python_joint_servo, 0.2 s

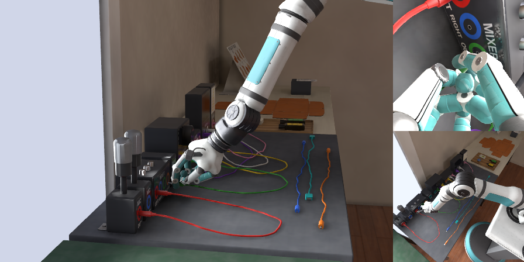R joints -25 69 83 66 -22 30, 741 222 38, 66 -7 -75, 14 -97 22, 14, tips 0 14 125, 7 -10 145, 4 12 145, 15 -11 103, 22 8 80. Torso joints 813. Base. Camera 407 1730 519, 18 -96 -21, -98 -19 0
arm.servo_j([-0.434, 1.209, 1.446, 1.159, -0.382, 0.530])
arm.gripper.move(0.014)
arm.move_thumb(0.000, 0.014, 0.125)
arm.move_index(0.007, -0.010, 0.145)
arm.move_middle(0.004, 0.012, 0.145)
arm.move_ring(0.015, -0.011, 0.103)
arm.move_little(0.022, 0.008, 0.080)
torso.move(0.813)
base.move(0.000, 0.000, 0.000)

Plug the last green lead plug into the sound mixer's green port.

arm.servo_j([-0.429, 1.212, 1.417, 1.269, -0.351, 0.415])
arm.gripper.move(0.019)
arm.move_thumb(0.000, 0.028, 0.101)
arm.move_index(0.001, 0.001, 0.139)
arm.move_middle(0.002, -0.002, 0.139)
arm.move_ring(0.012, -0.017, 0.094)
arm.move_little(0.020, 0.007, 0.094)
